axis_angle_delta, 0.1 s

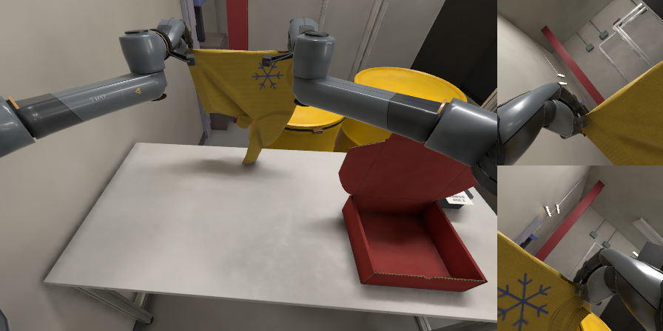R 802 -36 451, 71 2 -70, 70 2 71, 0, tips 16 43 121, 24 58 125, 6 58 125, -13 52 121. L 792 270 444, 70 1 -72, -72 -2 -70, 0, tips 20 -44 122, 25 -60 125, 6 -58 125, -13 -53 121. Base. Head 7 46. Camera 131 10 668, 69 8 -72, 12 -99 0

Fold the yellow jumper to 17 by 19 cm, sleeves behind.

right position: -1.9 -0.1 -2.2; rotation: -0.12 0.99 -0.01 2.0; thumb: 0.5 2.3 -1.1; index: -0.2 -1.7 -0.7; middle: 0.0 -0.9 -0.5; ring: 0.0 0.1 0.0
left position: -1.7 0.0 -2.2; rotation: -0.15 0.99 0.02 2.1; thumb: 0.1 -2.2 -1.2; index: -0.2 2.0 -0.8; middle: 0.0 0.8 -0.4; ring: 0.0 0.0 0.0
